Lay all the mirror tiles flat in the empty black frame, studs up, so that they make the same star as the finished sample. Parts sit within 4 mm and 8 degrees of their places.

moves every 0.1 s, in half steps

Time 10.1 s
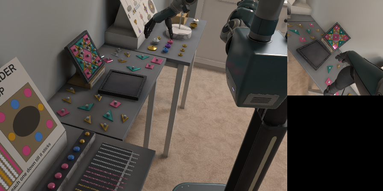C536 R531653574501600500400501498096t515488623i521606624m504606625r487607622l472604602e630572580

R501500498
hold
R499500497
Re494490504
Re489482506
Re486476507
Re484476506
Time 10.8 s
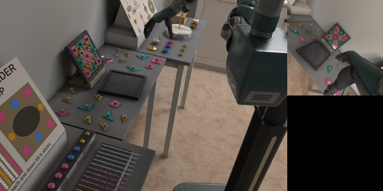C536 R531653574501600500400501498096t515488623i521606624m504606625r487607622l472604602e628568580

Re482470507
Re476466509
Re472460509
R501502498e469458510
Re468462512
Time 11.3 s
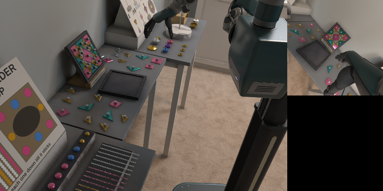C536 R531653574501600500400501498096t515488623i521606624m504606625r487607622l472604602e622557582

Re474472519
Re486488527
Re495502531
Re500508530
Re499508528
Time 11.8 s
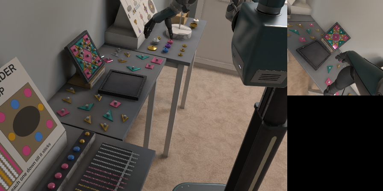C536 R531654574501600500400501498096t515488623i521606624m504606625r487607622l472604602e619555588

R499498497e498506525
Re497504523
Re496500520
Re495498517
Re494496515
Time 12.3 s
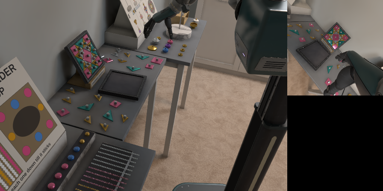C536 R530654574501600500400501498096t515488623i521606624m504606625r487607622l472604602e618556594

R502498496e493496512
Re493494510
hold
Re496496505
R501498498
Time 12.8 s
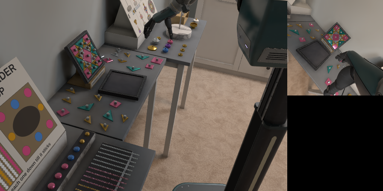C536 R531654574501600500400501498096t515488623i521606624m504606625r487607622l472604602e617555596

hold
hold
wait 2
Ri499500500m500493500r500499500
Ri497500500m500467494r500480501l501492504
Ri495500500m501445473r501448487l503463506
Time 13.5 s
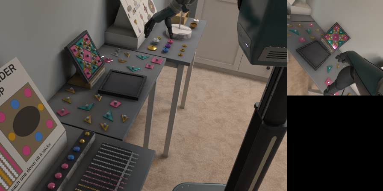C536 R531653574501600500400501498096t515488623i520606624m504594625r487601622l472603603e617555596

Ri495500500m502450457r502438457l507439486
Rm502473461r502459447l506447460
Rl504474456
Rm500498493r501499488l500497474
Rm500499495r500500498l500500492
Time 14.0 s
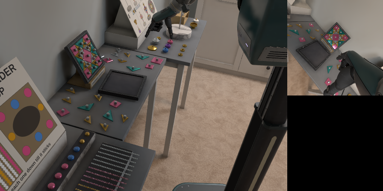C536 R531653574501600500400501498072t515488623i515605624m506544579r490540569l478538565e617554596

Rr500500498l501500498
Rr500500496l501500496 B501498499
Rr500500498l500501497 B505492498
Rr500500498l500500498 B511482495
Rl500500499 B517472492
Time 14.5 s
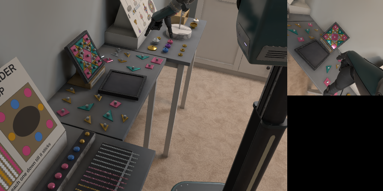C536 R530653577500600501400500498072t515488623i515605624m506543575r490540567l479539560e616554600

B521464490
B523460489
B524458489
B523460489
B521465490
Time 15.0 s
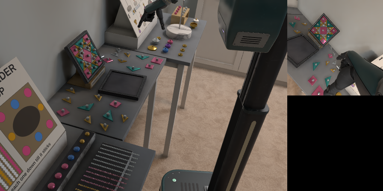C536 R521654602501600500400501502072t515488623i515605624m506543575r490540566l479539560e608554620

B516473492
B511481494
B505491497
hold
hold
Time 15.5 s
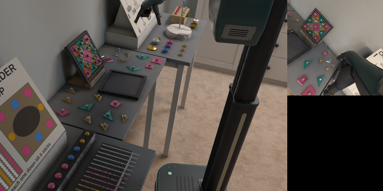C536 R518653612501600500400501504072t515488623i515605624m506543575r490540566l479539560e606554628

hold
hold
hold
hold
hold
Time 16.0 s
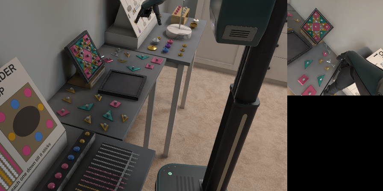C536 R518653612501600500400501504072t515488623i515605624m506543575r490540566l479539560e606554628

hold
hold
R501500498
hold
hold
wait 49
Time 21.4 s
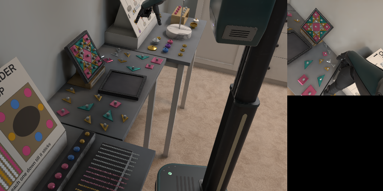C536 R518653612501600500400501504072t515488623i515605624m506543575r490540566l479539560e606554628

R495504498500502500500t500503501i500491502
R486512496500504500500t500509502i500486502
R470526493499508502500t500511501i500484497
R455540493499512502500t500512500i500488492
R444546493501514503500t500509497i500489485
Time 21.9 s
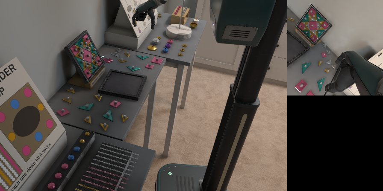C536 R511660611500600500401500511048t515501624i515585619m506543575r490540566l479539560e601563631

R442548492502514501500t500509492i501490486
R445548491502514501500t500512484i501490491
R445548491501514503500t500510485i501490497
R445546491501514503500t501511490i502490499
R444546493501514503500t501511496i501495500
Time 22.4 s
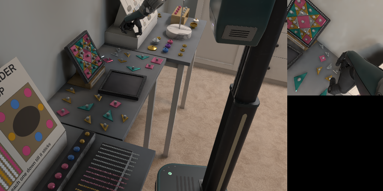C536 R496673610499600500403499523022t516518607i517568608m506543575r490540566l479539560e585578635

R444546493501516503500t501510499i500495500
R446548494501516503500t500504499i500498499m500500499
R447546492501514503500t500504498i501491496m500500498r500501498l500500498
R447546492501514503500t500498500i500499500m500501500r500500501l501500500
R446546494501514503500t501502500r500500501l500500501
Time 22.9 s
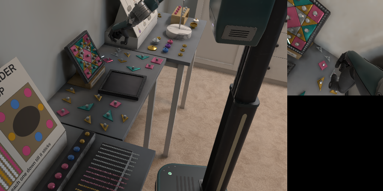C536 R481686608497600501407497536013t517525606i518563607m506543574r490540565l479539559e569592632

R446548494501514503500t501503500i500499500r500500501l500500501
R453546492501514503500t501511496i502490495m500500497r500500497l500500498
R462546492501510503500t500501500i500501500m500499500r500501500l501500500
R480548496502506501500t500499501m500500501r500500501e465530480
R495546498l500500501e477526483
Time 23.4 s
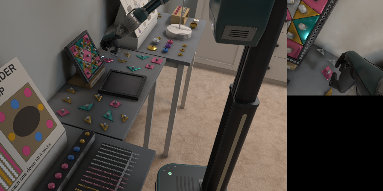C536 R471699607496600502410496544009t518530606i518564607m506543574r490540566l479539560e557604626

R498528499e491516491
R503510499
R501498498501500503500
hold
hold
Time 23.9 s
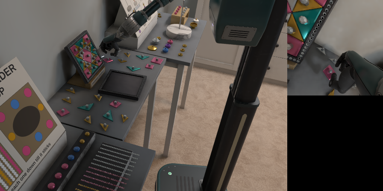C536 R470702607495600502410495544010t518529606i518565607m506544574r490540566l478539560e556606625

hold
hold
R503498497
R504496495
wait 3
R498500499
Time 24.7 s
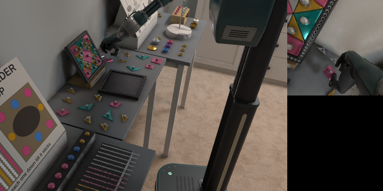C536 R471701607495600502410495544010t518529606i518565607m506544574r490540566l478539560e556606626

R494502499
R492504499
R495506498
R499508497
R503510499
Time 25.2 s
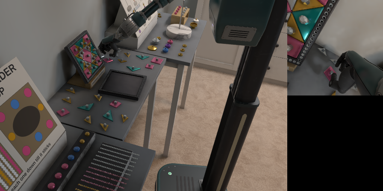C536 R469703607495600502410495544010t518529606i518565607m506544574r490540566l478539560e555607624

R503510499
R503510497
R502510496
R501510498
R501510498
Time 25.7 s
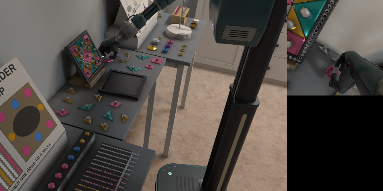C536 R469706607495600502410495544010t518529606i518565607m506544574r490540566l478539560e554609624

R503508499
R503506499
R501506498
R501506498
R501506498
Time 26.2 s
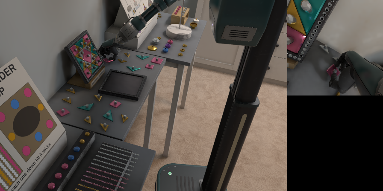C536 R469709607495600502410495544010t518529606i518565607m506544574r490540566l478539560e554610623

R503506497
R503506497
R503506499
R501504498
R501498498
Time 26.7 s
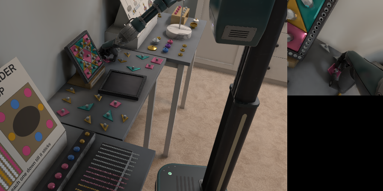C536 R469710607495600502410495544010t517529606i518565607m506544574r490540566l478539560e554611622

Rt500499501
R503498499
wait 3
R502500501t500501500i500499500
R501498503t500505500i500496500
R501498503
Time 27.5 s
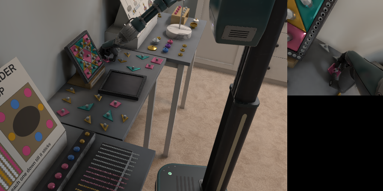C536 R469710607496600502410495544007t517531606i518563607m506544574r490540566l478539560e554611622

Ri500496500
Rt500502500i500495500
hold
Rt500502500i501495500
Rt500499499i500499499
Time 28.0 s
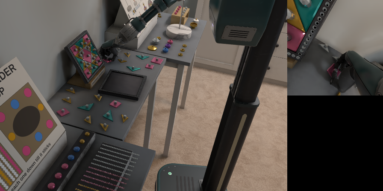C536 R469710608495600502410495544002t517534607i518558608m506544574r490540566l478539560e554611622

Rt501501498i501498498m500500498r500500498l500500498
R503500499t501502498m500500497r500500497l501500497
Rt500504499i500497499m500500497r500500497
Rm500500497r500500497l501501497
R501492498i500496499m500500497r500500497
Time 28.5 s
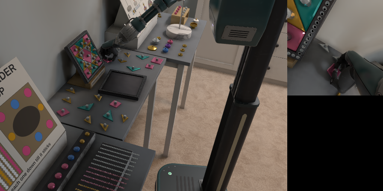C536 R469710608495600502410495544002t517534606i518558608m506544570r490540562l479540556e554611622

R502468496m500500497r500500497l500500498
R505444493500498500500m500500497r500500497l500500498
R520440478500490500500m500500497r500501498
R536452459500480500500
R552470427500466500500m500501498r500501499l500501499
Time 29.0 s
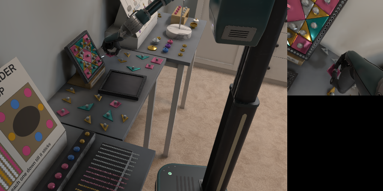C536 R474698602495600502406495535001t517534606i518558608m506544566r490541559l479540553e559604627

R560484400500454500500
R555494380500446500500r500501499l500501499
R540502375500446500500e489506495
R514508388500454500500
R491510411500464500500
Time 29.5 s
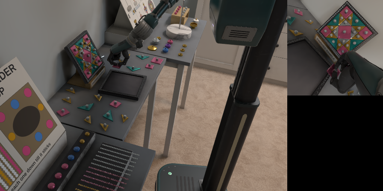C536 R483698573495600500401495491002t517534606i518558608m506545565r490542558l478541552e559605627

R489514447500478500500
R494514478500490500500
R502508496
R503502499
hold
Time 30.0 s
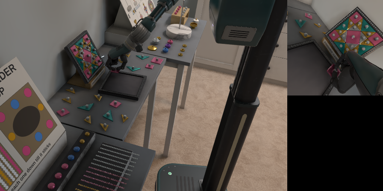C536 R482701568495600500401495484002t517534606i518558608m506545565r490542558l478541552e555608624

hold
R499512497
R499524497
R500526496
R501520498
